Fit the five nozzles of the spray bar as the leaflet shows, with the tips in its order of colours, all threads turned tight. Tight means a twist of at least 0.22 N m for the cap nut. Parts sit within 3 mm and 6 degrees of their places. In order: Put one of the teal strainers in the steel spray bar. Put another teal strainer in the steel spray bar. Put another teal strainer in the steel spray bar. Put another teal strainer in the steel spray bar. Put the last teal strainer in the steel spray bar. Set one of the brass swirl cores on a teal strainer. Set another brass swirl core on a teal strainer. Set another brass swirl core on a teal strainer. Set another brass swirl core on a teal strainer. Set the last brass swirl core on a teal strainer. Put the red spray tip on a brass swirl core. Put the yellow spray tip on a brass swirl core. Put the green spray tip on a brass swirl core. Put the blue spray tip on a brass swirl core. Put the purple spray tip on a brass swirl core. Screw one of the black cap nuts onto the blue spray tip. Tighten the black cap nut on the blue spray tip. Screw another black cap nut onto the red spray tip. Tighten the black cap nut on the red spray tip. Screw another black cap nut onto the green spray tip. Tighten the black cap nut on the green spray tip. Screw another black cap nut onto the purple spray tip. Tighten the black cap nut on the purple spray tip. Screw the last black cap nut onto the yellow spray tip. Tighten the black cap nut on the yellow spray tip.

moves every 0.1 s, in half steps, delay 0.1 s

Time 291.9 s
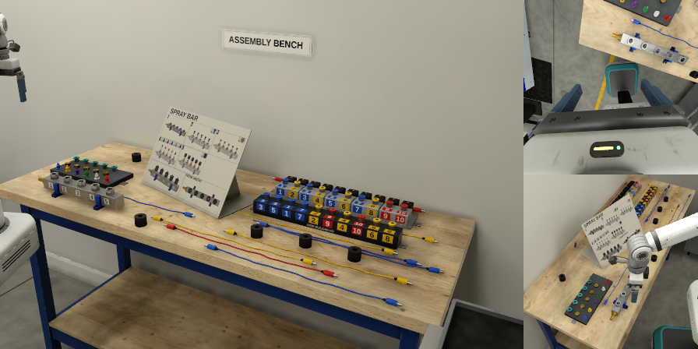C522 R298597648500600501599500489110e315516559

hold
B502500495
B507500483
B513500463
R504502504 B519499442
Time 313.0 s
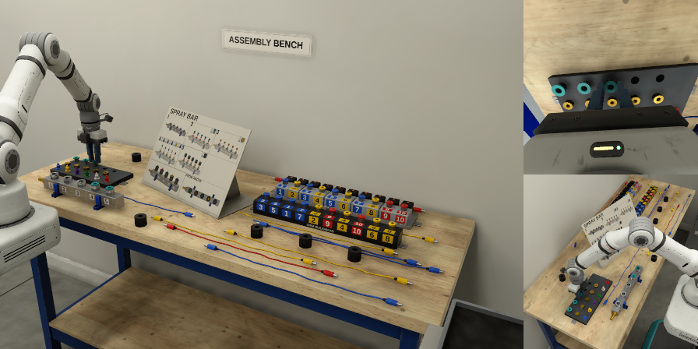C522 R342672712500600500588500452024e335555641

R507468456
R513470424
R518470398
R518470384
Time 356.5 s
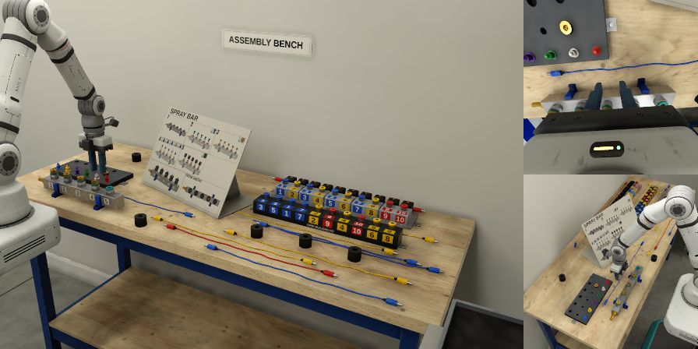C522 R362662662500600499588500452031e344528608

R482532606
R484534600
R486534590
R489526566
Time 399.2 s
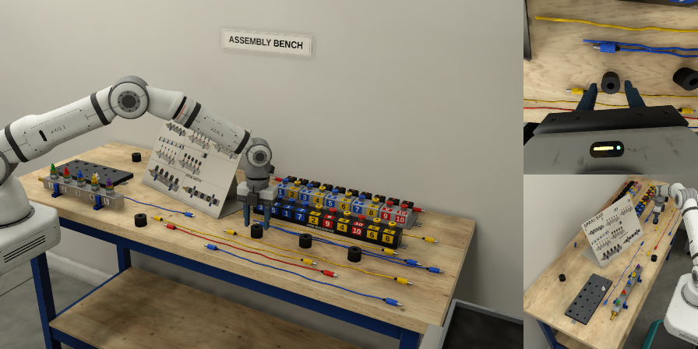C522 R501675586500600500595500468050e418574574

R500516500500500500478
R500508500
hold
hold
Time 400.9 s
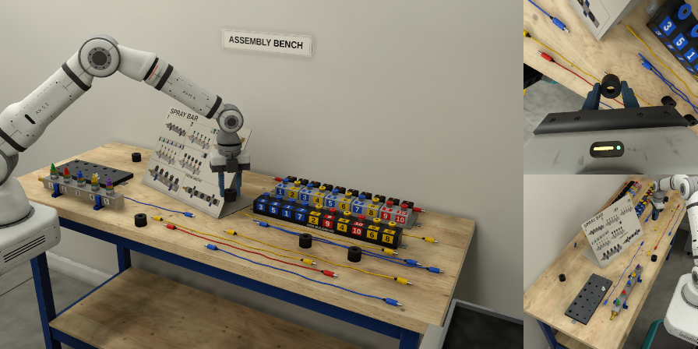C522 R478651595500600500595500530036e398546577

R375470546500438502500
R375476546500438502500
R375482546500436502500
R373484548500436500500
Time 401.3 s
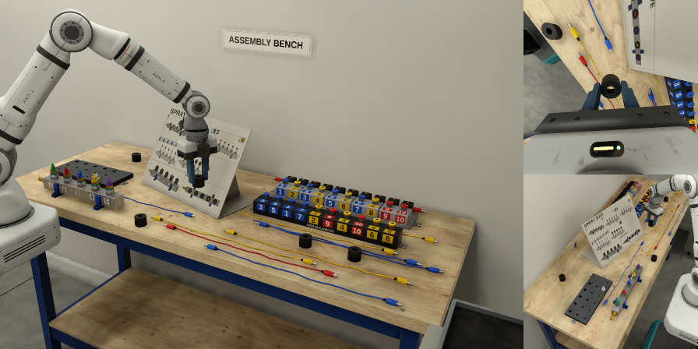C522 R453645605500600500574500568036e381532580

R373488548500438502500
R373490548500438502500
R375494548500438502500
R375496548500438502500
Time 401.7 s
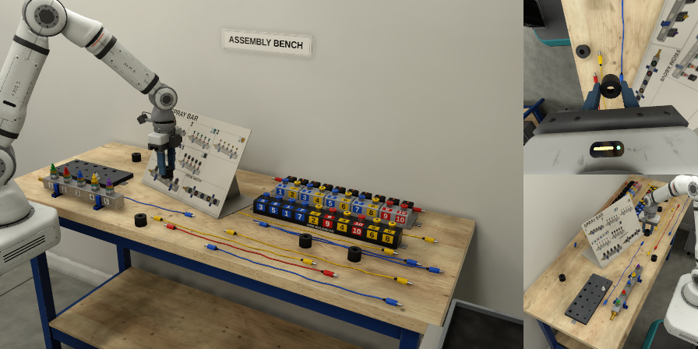C522 R428642615501600500538500593036e365524581

R375498548502438502500
R375500548502436502500
R373504548500436502500
R373506548500438502500
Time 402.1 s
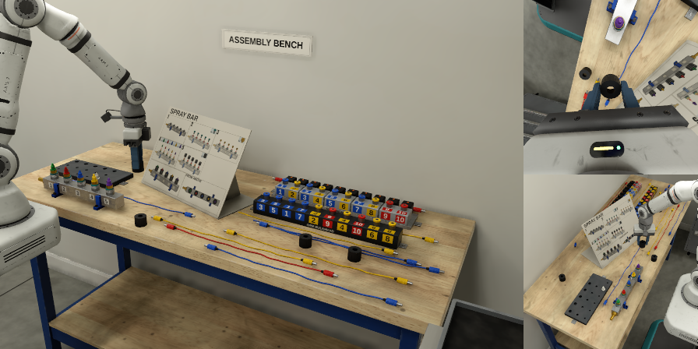C522 R403642625501600500495500600036e351519581

R375508550500438502500
R375510550502438502500
R375514550500438502500
R377518548500438502500
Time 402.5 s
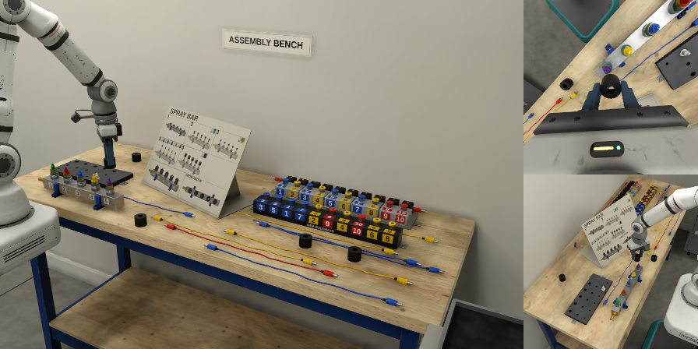C522 R378643635501600500453501588036e341518582

R389520544500440502500
R407522538502446502500
R437522527502460502500
R462520517500472502500
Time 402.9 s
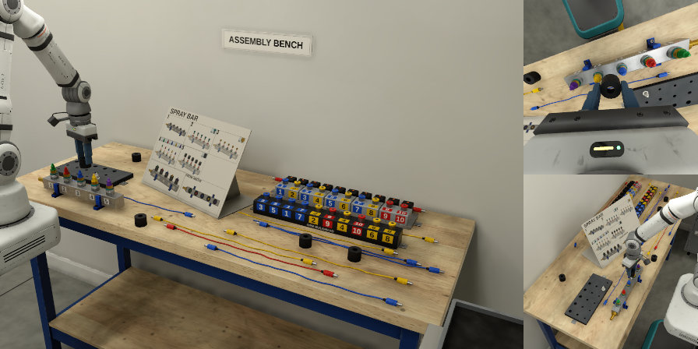C522 R356647644501600500422501562036e336518586

R484514508500486502500
hold
hold
hold
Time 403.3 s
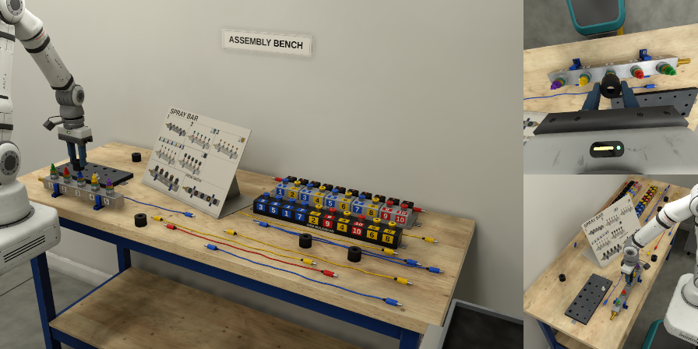C522 R351650646500600500414500551036e335519590

R502510502
R502522502
R502530502
R500532502
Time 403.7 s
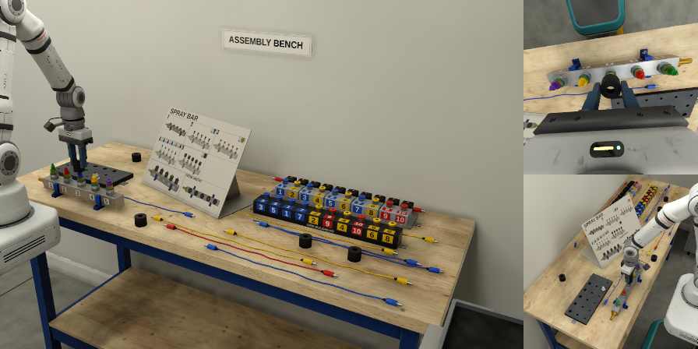C522 R351652646500600500414500552036e336520592

R500530500
R500526500
R500520500
R500516500
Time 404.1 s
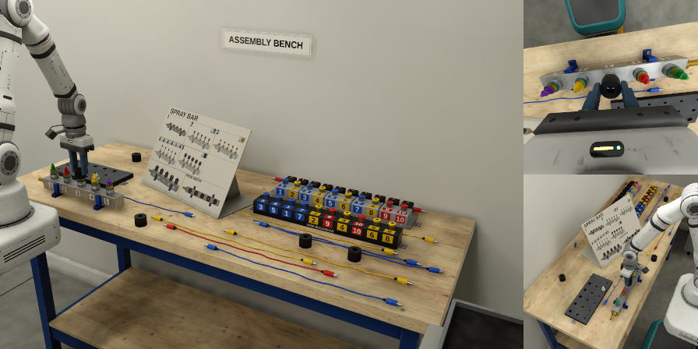C522 R351658647500600500414500552036e337522597

R500514500
R500512500
R500510498
R500506500502508498500
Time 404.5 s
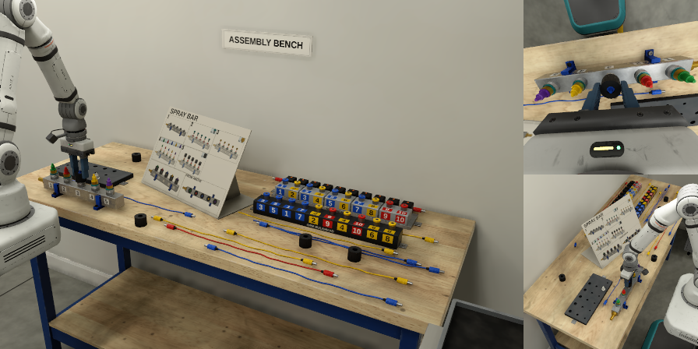C522 R351661646500600500414500552036e338523600

R500506502500548500500
R498506500500596500500
R498504500500624500500
R498504502500632500500
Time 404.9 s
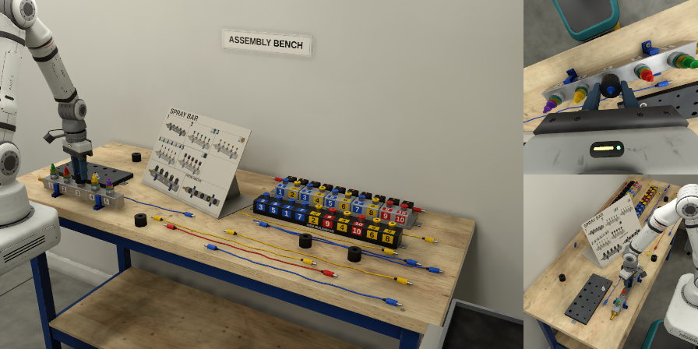C522 R352662646500600500434500575036e338523600

R498504502500632500500
R498504502500632500500
R498504502500632500500
R498504504500632500500
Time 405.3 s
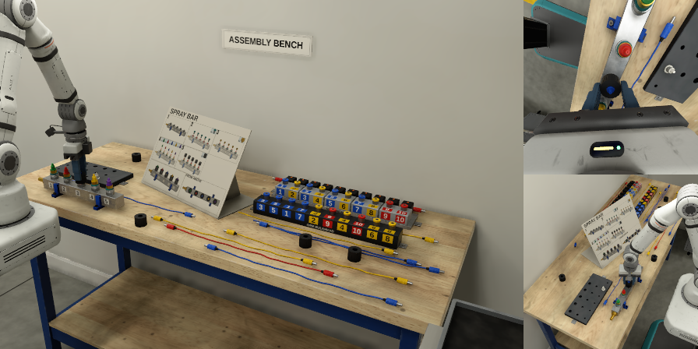C522 R352662646500600500517500599036e338523600

R498504504500632500500
R498504504500632500500
R498504504500632500500
R498504504500632500500
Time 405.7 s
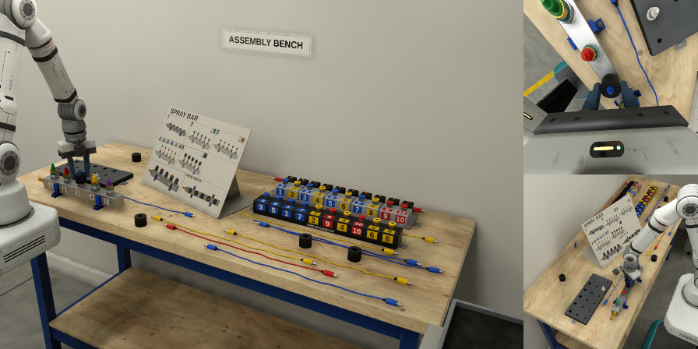C522 R351662646500600500588500548036e338523600

R500504506500632500500
R500504506500632500500
R500504506500632500500
R502504506500632498500
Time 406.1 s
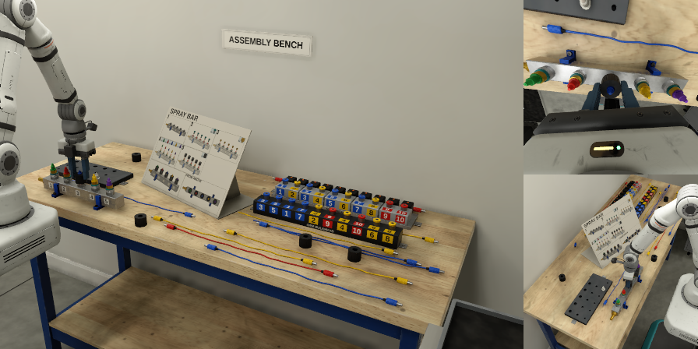C522 R351662646500600500592500462036e338523600

R502502504500632498500
R502502504500632498500
R502502504500632498500
R502502504500632498500
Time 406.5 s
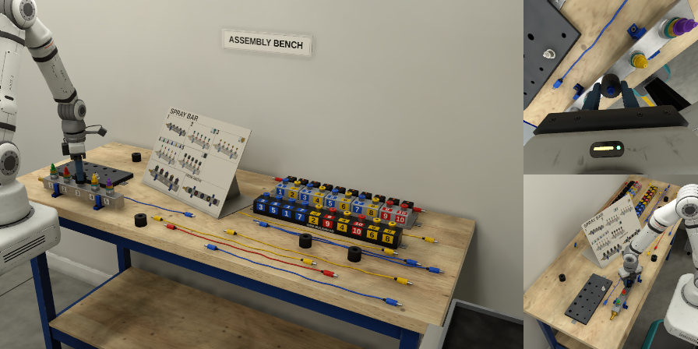C522 R351662646500600500528500404036e338523600

R502502504500632498500
R502502502500632498500
R502502502500632498500
R502502502500632500500
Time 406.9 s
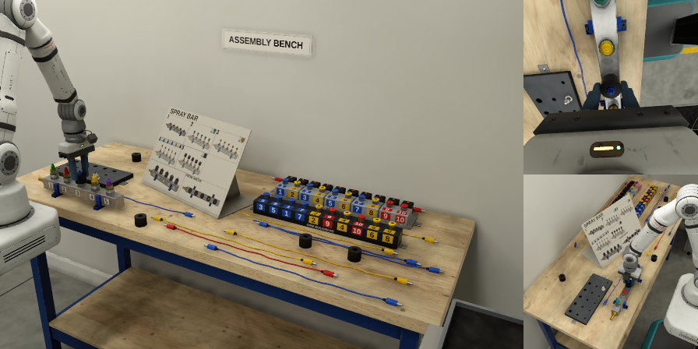C522 R351662646500600500442500418036e338523600

R502502502500632500500
R502502502500622498500
R500502500500582498500
hold
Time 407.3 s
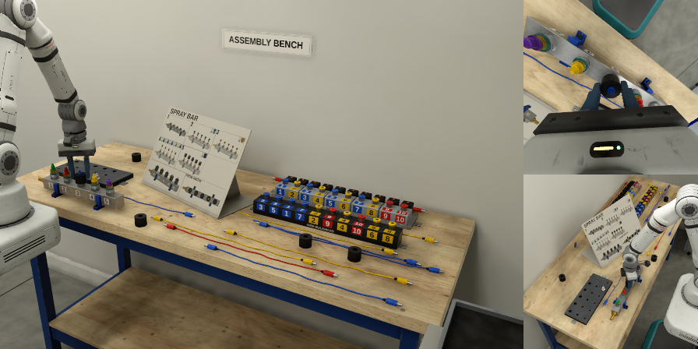C522 R351662646500600500400500492036e338523600

R500500500500508500500
hold
hold
hold
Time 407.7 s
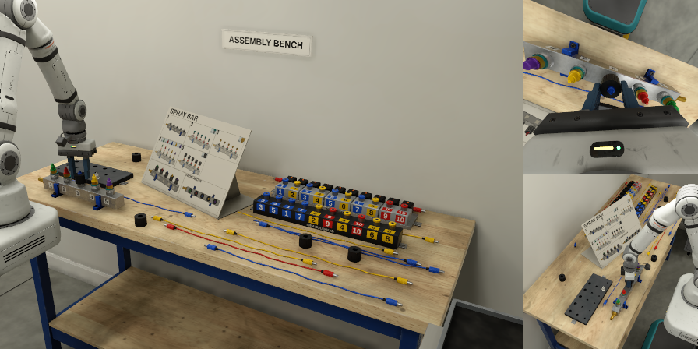C522 R351662646500600500400500508036e338523600

R500500500500500500510
R500500500500500500508
hold
hold
hold
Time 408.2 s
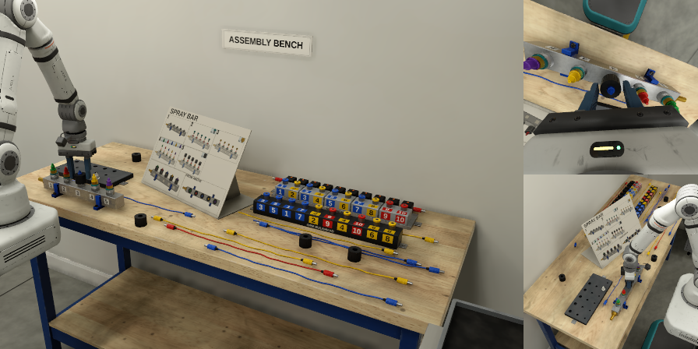C522 R351662646500600500400500508044e338523600

hold
R500500500500474500500
R500500500500426500500
R500500500500388500500
R500498500500372500500
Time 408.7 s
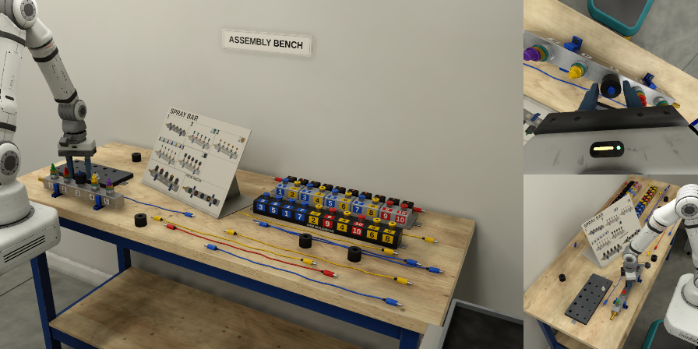C522 R351662646500600500401500487044e338523600

R500498500500370500500
R500500500500370502500
R500500500500370502500
R500500500500370500500
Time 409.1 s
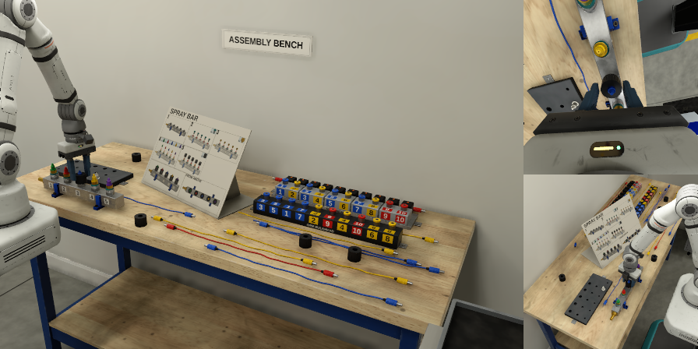C522 R351662646500600500447500415044e338523600

R500500500500370500500
R500500500500370500500
R500500500500370502500
R500500500500368502500
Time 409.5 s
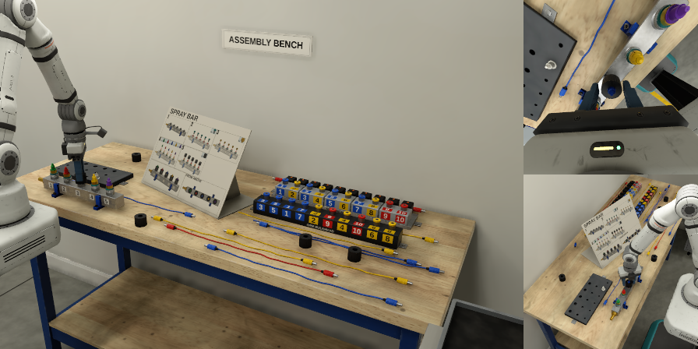C522 R351662646500600500533500406044e338523600

R500500498500368500500
R500500500500370500500
R500500500500370500500
R500500500500370500500
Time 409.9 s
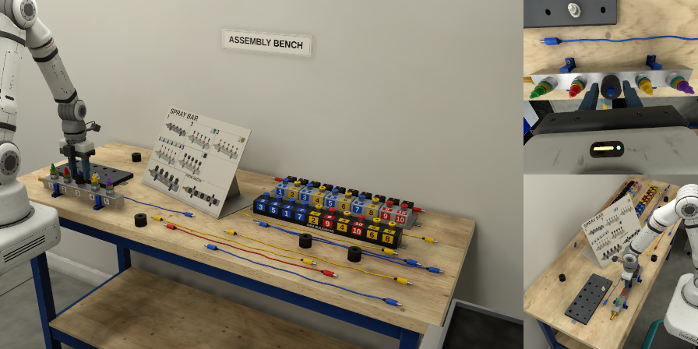C522 R351662646500600500595500468044e338523600

R500500500500370500500
R500498500500370500500
R500498500500370500500
R500500500500370500500
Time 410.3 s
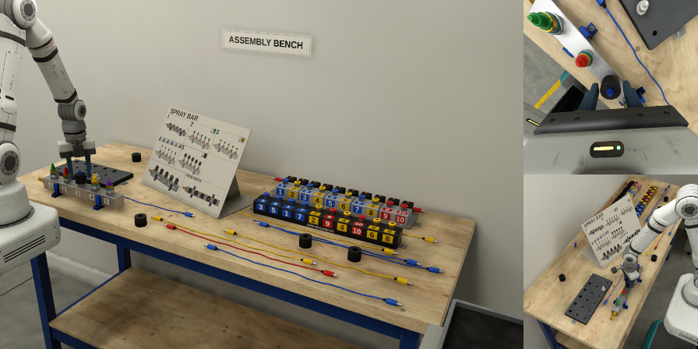C522 R351662646500600500590500544044e338523600

R500500500500370500500
R500500500500370502500
R500500500500396500484
R500500500500444500500
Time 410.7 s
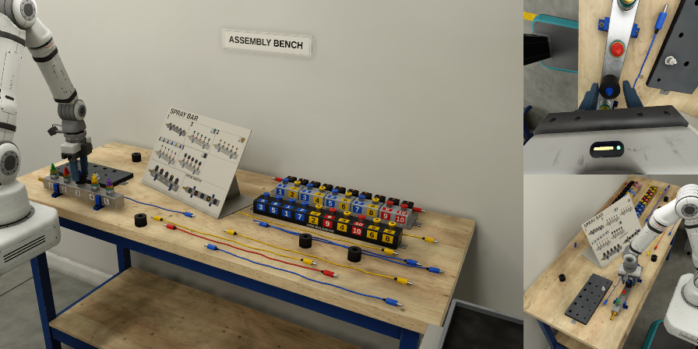C522 R351662647500600500511500599044e338523600

hold
hold
R500500498500500500500
hold
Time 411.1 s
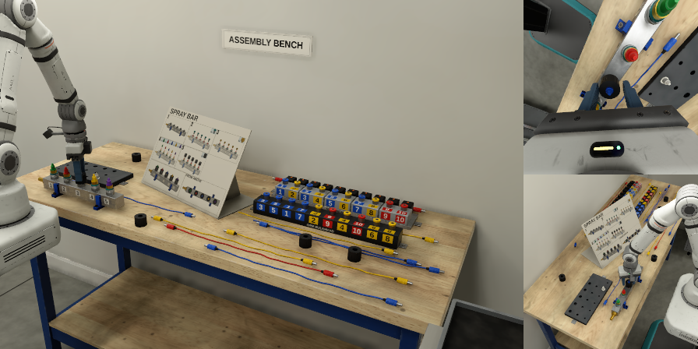C522 R351662647500600500486500599041e338523600

hold
hold
R500500502500528500500
R500500502500574500500
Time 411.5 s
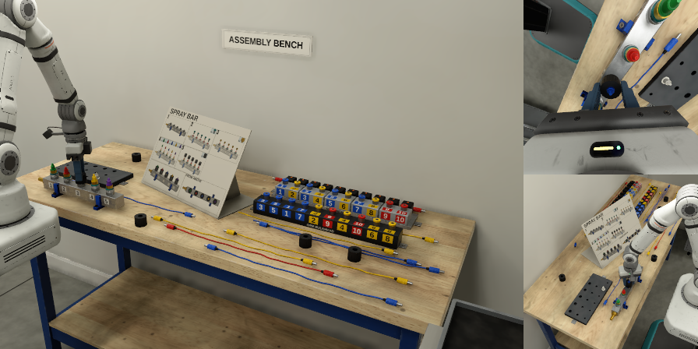C522 R351662646500600500486500599036e338523600

R500500502500614500500
R500500502500630498500
R500500502500632498500
R500500502500632500500
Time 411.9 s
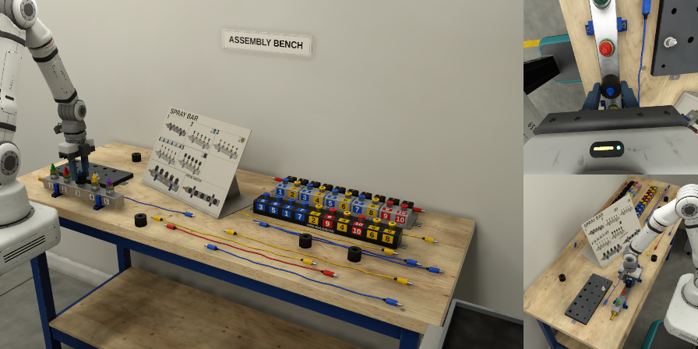C522 R351662646500600500558500581036e338523600

R500500502500632500500
R500500502500632498500
R500500502500630498500
R500500502500632498500
